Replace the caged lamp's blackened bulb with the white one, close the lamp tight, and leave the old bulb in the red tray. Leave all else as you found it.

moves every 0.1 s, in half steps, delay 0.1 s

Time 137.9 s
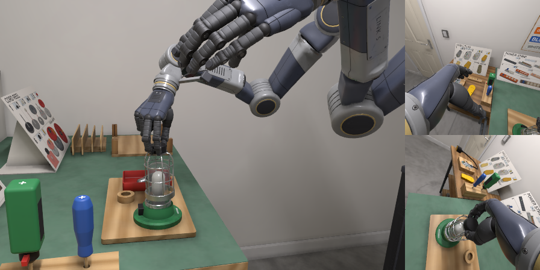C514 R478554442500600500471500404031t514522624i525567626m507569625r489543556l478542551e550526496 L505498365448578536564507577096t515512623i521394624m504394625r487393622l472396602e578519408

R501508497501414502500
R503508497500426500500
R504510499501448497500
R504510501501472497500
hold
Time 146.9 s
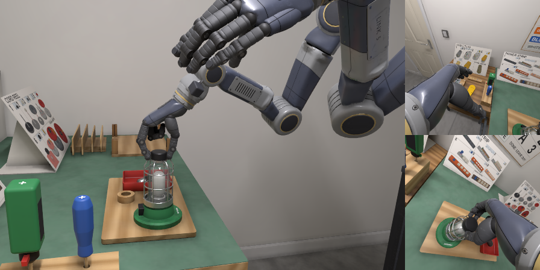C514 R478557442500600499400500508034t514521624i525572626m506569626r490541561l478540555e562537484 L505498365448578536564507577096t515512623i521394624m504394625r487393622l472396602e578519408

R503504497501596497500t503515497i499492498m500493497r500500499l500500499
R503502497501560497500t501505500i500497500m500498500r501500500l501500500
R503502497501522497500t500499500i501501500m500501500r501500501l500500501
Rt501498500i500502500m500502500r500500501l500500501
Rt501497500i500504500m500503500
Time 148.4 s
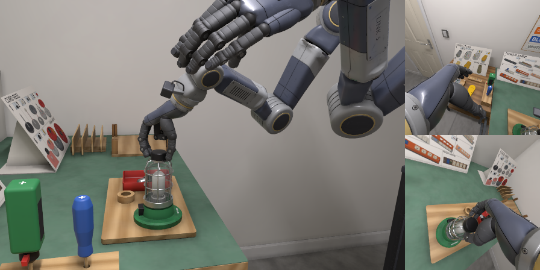C514 R478557441501600500405501532045t515517624i524577625m506577626r490540566l479539559e559537482 L505498365448578536564507577096t515512623i521394624m504394625r487393622l472396602e578520408

R502498499498398501500m501500500e529500541
R502498499498398501500
R502498499498398501500
R501500497498398501500
R502498499498398501500
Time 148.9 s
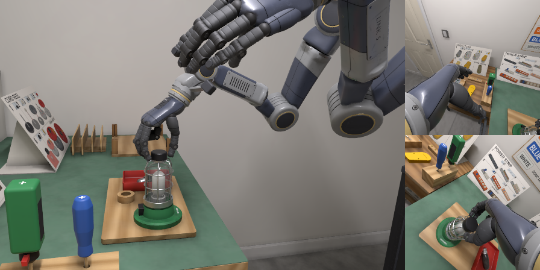C514 R478557442501600501415501448044t515517624i524576625m507577626r490540566l479539559e562535491 L505498365448578536564507577096t515512623i521394624m504394625r487393622l472396602e578519408

R502498499498398501500
R502498499497396499500
R504498499499396498500t500504500i500496500m500495500
R503498497498398501500t500505500i500495500m500494500
R503500497498406501500t500505500i500495500m500494500e421436474
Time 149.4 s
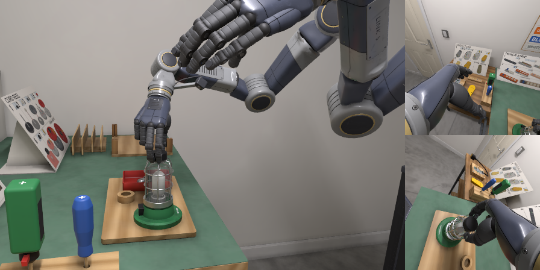C514 R478557442500600501495501400043t515518624i524575625m507576626r490540566l479539559e544521498 L505498365448578536564507577096t515512623i521394624m504394625r487393622l472396602e578520408

R501500497498442501500t500504500i500495500m500494500
R504498499500480500500t500499500i500498500m500494500
Rt500501500i500499500m500499500
Rt501516496i499493498m500494497r500500499l500500499
R504500501502508499500t503531490i498486496m500488494r500500497l500500497
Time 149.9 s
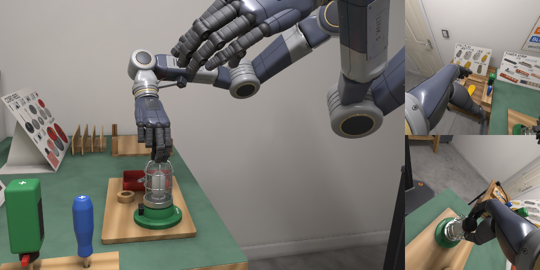C514 R478557441500600500539500408035t515519625i524571626m506569626r490540566l479539559e534513494 L505498365448578536564507577096t515512623i521394624m504394625r487393622l472396602e578520408

R504502501502542499500t504540485i498480494m499482492
R504502501502582499500t505538485r500500497
R504500501500600500500t506538485m499480492r500500497l501501498e580560524
R504502499500604500500l501501498
R504502499502604499500t508538485r499500497l501501498
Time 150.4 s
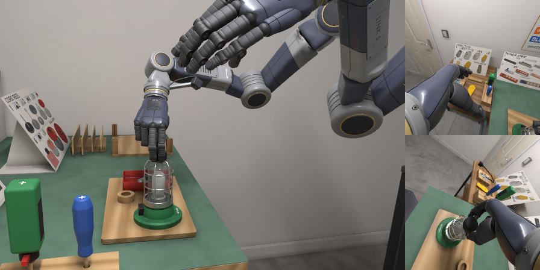C514 R478557442500600500490500400031t512523624i524569625m506569625r491540562l479540556e546522498 L505498365448578536564507577096t515512623i521394624m504394625r487393622l472396602e578519408

R504502499502604499500i497481494r499500497l500500498
R503502497502604499500
R503502497502602499500t509538485r500501497l500500498
R505502496502602499500
R503502497502604499500e499514458
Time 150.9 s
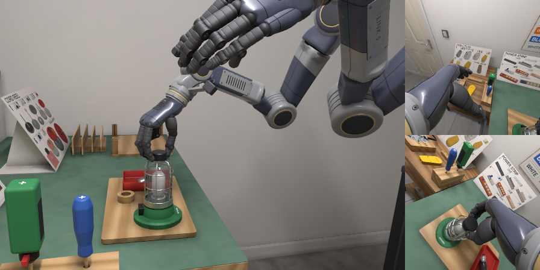C514 R478557442500600500413500452031t512523624i524569625m507569625r490540558l479540553e563535491 L505498365448578536564507577096t515512623i521394624m504394625r487393622l472396602e578519408

R503502497502604499500r500501499l500501499
R503502497502604499500
R503502495500604500500
R503502495500596500500t506530490i498485496m499485495r500501499e435476457
R503502495500560500500t502511498i499495499m500495499r500501500
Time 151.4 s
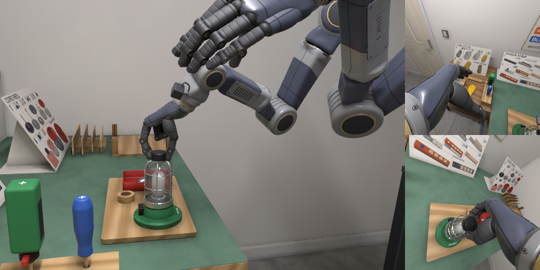C514 R478558442500600500415500553031t513523624i524569625m506569625r490542556l478541551e553535478 L505498365448578536564508577096t515512623i521394624m504394625r487393622l472396602e578520408

R501500496500522500500t500499500i500501500m500501500r500499500
Rt501498500i500502500m500502500
Rt501497500i500503500m500504500
R501500497t501496500i500504500m500504500
Rt502495500i500506500m500507500r500499502l500498504
